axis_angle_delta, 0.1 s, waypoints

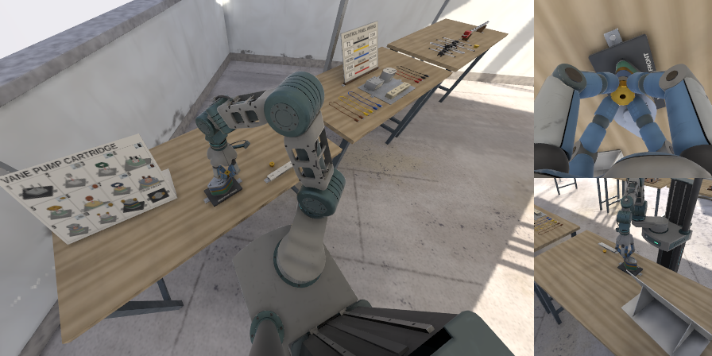R 479 102 110, 0 0 -100, -61 79 0, 20, tips 0 -19 157, 19 0 157, 0 20 158, -20 0 157. Base. Camera 5 134 720, 51 -23 -83, -41 -91 0

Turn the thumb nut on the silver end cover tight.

position: 0.1 0.0 0.1; rotation: 0.00 0.00 -1.00 16.5; gripper: 0.6; thumb: 0.0 1.4 -0.7; index: -1.9 0.0 -1.1; middle: 0.0 -2.3 -1.3; ring: 2.2 0.0 -1.2
base: 0.0 0.0 0.0
